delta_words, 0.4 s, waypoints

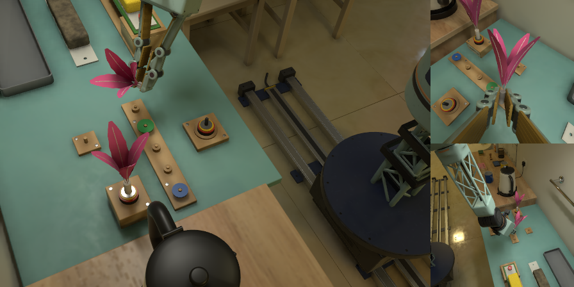R -96 714 673, -26 86 -44, -87 -1 49, 12. Base. Camera 829, 6 81 58, 100 -8 0

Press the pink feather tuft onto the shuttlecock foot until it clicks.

R right 74 down 4 near 16 tipnear 21 ccw 8 tipleft 9 close 12 B500500500
